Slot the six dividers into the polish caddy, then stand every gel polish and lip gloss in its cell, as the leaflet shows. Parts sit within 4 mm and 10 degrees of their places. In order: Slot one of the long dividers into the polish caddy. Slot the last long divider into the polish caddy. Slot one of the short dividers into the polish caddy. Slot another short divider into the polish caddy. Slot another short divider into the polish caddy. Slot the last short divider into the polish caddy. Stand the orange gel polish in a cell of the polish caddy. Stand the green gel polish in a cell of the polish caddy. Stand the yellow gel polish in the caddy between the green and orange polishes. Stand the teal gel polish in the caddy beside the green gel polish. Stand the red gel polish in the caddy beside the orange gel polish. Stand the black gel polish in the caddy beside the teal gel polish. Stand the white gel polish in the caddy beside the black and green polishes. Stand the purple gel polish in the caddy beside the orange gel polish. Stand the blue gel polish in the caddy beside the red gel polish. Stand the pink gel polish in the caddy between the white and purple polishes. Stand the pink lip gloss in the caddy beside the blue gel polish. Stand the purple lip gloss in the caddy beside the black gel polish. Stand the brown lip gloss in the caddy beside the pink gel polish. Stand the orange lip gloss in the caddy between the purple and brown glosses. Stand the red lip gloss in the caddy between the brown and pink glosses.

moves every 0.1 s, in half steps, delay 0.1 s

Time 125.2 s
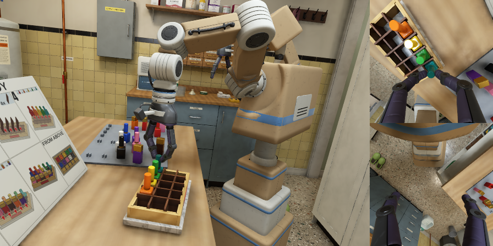C516 R548521556500600500431500427126t500426646i500574647e610457568 L489567401500600498422501563015t500515646i500484646e541478411

L502452510
L498442536500498500500
L497442568500496500500t500501500
L495454592500494500500t500502500i500499500
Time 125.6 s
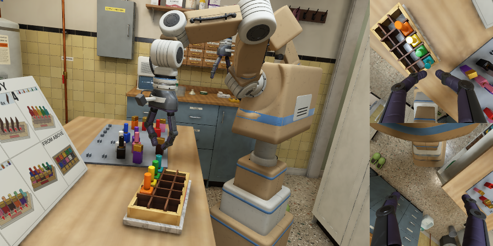C516 R548521556500600500431500427126t500426646i500574647e610457568 L488557408500600498421501562017t500517646i500483646e542473415

L493468604502492500500
L493480612502492500500
L493488612502492500500
L493494612504492500500
